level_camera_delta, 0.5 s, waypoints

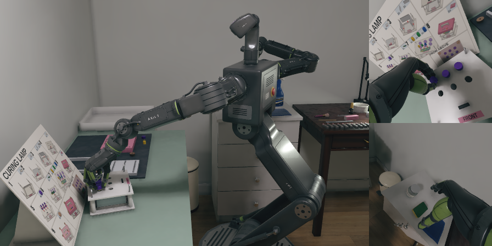R 378 402 2164, -1 100 2, -34 -2 94, 96, tips 15 -12 123, 21 106 124, 4 106 125, -13 107 122, -28 104 102. L -304 572 1087, -1 100 0, 96 1 27, 13, tips 14 -32 125, 24 -62 126, 7 -59 125, -10 -43 56, -22 -42 51. Base. Camera 661, -1 31 95, 100 2 0

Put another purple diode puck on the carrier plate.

R500500500500500500500t500500500i500500500r500500500 L499502502501500499488t503487496i499511497m500504499r500500500l501502502 B500499500
